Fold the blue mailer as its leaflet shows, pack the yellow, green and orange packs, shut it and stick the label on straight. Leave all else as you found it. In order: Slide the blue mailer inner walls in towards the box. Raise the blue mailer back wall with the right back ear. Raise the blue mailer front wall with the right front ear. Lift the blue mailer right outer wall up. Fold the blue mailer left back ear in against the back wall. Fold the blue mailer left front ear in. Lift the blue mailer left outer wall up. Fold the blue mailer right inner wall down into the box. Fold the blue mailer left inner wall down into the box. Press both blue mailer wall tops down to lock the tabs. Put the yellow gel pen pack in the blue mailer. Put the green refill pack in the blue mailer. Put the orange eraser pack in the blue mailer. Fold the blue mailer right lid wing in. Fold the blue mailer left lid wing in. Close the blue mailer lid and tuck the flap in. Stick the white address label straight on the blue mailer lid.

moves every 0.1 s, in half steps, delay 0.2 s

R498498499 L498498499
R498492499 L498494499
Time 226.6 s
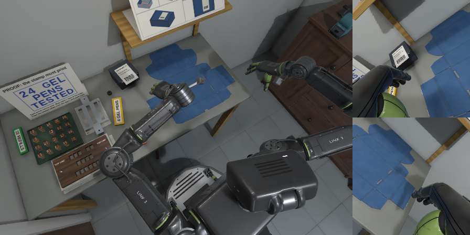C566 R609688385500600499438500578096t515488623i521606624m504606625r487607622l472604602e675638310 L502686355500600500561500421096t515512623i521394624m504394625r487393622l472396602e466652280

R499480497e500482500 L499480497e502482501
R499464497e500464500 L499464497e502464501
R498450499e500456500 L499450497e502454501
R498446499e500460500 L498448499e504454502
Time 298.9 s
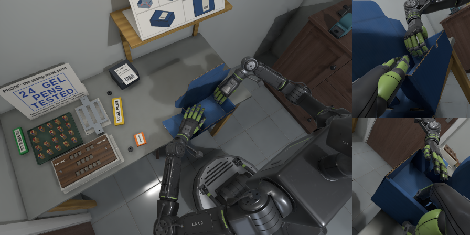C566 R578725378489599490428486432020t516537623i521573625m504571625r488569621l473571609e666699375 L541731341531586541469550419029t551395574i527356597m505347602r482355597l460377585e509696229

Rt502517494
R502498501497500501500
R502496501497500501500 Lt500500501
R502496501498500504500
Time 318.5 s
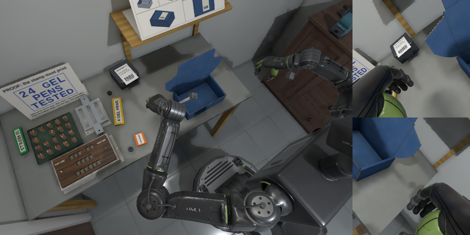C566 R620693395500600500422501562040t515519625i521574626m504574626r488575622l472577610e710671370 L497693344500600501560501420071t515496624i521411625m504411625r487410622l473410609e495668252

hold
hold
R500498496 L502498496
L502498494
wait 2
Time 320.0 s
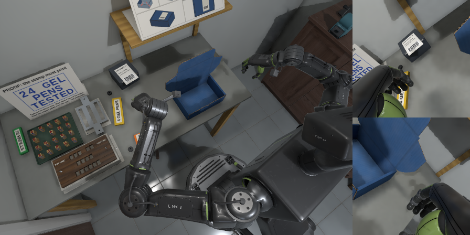C566 R602693398501600500421501561040t515519625i521574626m504574626r488575622l472577610e693671375 L479694345500600500561500421071t515496624i521411625m504411625r487410622l473410609e480668254

hold
hold
hold
hold
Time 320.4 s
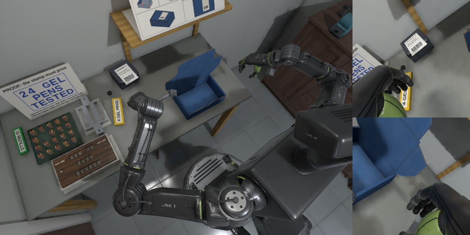C566 R601693399500600500421500561040t515519625i521574626m504574626r488575622l472577610e691670375 L479692345500600500561500421071t515496624i521411625m504411625r487410622l473410609e477668254

hold
hold
L488502502501488503500t500497500i500503500m500502500r500502500l500502500
L471510507502474505500t500494500m500501500r500505500l500503500
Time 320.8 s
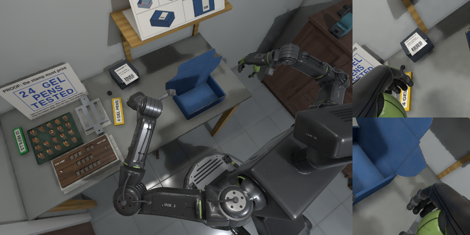C566 R600693399500600499421501561040t515519625i521574626m504574626r488575622l472577610e690671376 L477693345500600500561500421071t515496624i521411625m504411625r487410622l473410609e477668255

L453518512502458505500t501484500i500508500m500504500l500502500
L439520515503444508500t500495500i500503500m500502500l499499499
L436522518502438510500t501487499i500508500m500506499
L436522518502438510500t500506500i500498500m500502500
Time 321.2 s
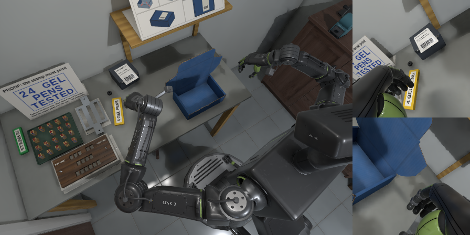C566 R600693399500600500421501561040t515519625i521574626m504574626r488575622l472577610e690671376 L472695347497600501574502433061t515489624i521415625m504412625r487414622l474416610e478669258

L436522518504438511500
L434522517504438511500
L434524517502438510500
L436522518502440510500e528492576
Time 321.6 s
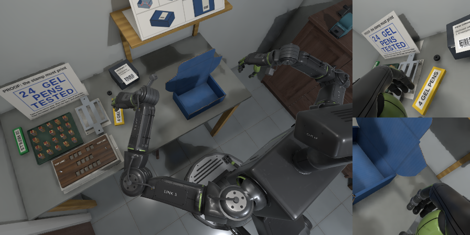C566 R600693399500600500421501561040t515519625i521574626m504574626r488575622l472577610e690671376 L457700351491600500596509473056t515488624i521417625m504416625r487415622l473416611e481671269

L448518514502452510500
L463510510501466507500
L481504505502482505500
L494500499501494503500
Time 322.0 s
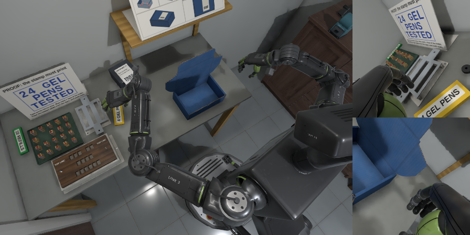C566 R600693399500600499421501561040t515519625i521574626m504574626r488575622l472577610e690671376 L444705355485599497598516514060t515491624i521415625m504416625r487415622l473416611e486671284

hold
hold
L498520506503500493500t500502500i500499500m500498500r500499500l499493498
L495546515505500485500
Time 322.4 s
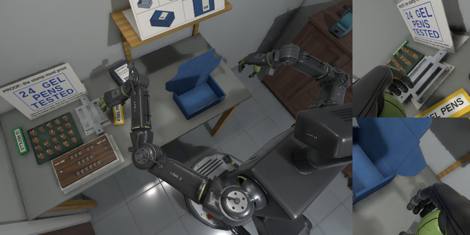C566 R600693399500600500421501561040t515519625i521574626m504574626r488575622l472577610e690671376 L441706356483598496596517522060t515491624i521415625m504416625r487415622l473416611e488670288

L494572524505502478500i500499500
L493582525505502478500r500499500
L497572516504502486500
L499552506502500494500
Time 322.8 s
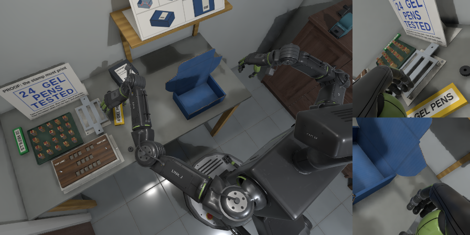C566 R600693399500600500421501561040t515519625i521574626m504574626r488575622l472577610e690671376 L440715359493600498597507522063t515492624i521415625m504414625r487414622l473411609e491672292

L500532500
L499516497t500494500i500506500m500506500r500506500l500504500
L500506496t500488500i500512500m500512500r500512500l500510500
Lt500488500i500512500m500512500r500512500
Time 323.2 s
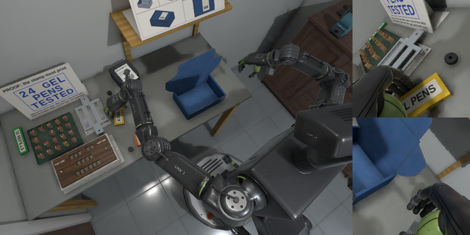C566 R600693399500600499421501561040t515519625i521574626m504574626r488575622l472577610e690671376 L440728362500600500598500522063t515492624i521414625m504414625r487413622l473411609e495675296

Lt500489500i500510500m500511500r500510500l500505498
Lt500501500i500501500m500500499r500502500l500506499
Lt500491498i500503499m500500499r500501500
Lt501482497i500507499m500502499r500502499
